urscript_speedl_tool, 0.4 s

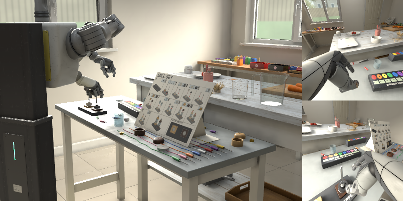R -315 419 2026, 17 87 46, 94 0 -34, 32, tips 13 17 134, 16 85 135, 7 47 80, -11 43 71. L -257 336 2274, 31 86 -40, -79 0 -61, 16, tips 15 -28 134, 16 -74 136, 6 -47 80, -11 -43 71. Base. Camera 529, 0 22 98, 100 0 0

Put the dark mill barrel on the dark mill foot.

speedl(in_tool([-0.058, 0.133, -0.047, -0.32, 0.00, 0.60]), a=5) # right
rq_move(156) # right
set_thumb([-0.001, -0.005, 0.000]) # right
set_index([0.000, 0.004, 0.000]) # right
set_middle([0.000, 0.000, 0.000]) # right
set_ring([0.000, 0.000, 0.000]) # right
speedl(in_tool([0.000, 0.000, 0.000, 0.00, 0.00, 0.00]), a=5) # left
rq_move(218) # left
set_thumb([0.000, 0.000, 0.000]) # left
set_index([0.000, 0.000, 0.000]) # left
set_middle([0.000, 0.000, 0.000]) # left
set_ring([0.000, 0.000, 0.000]) # left
set_base([0.000, 0.000, 0.000])
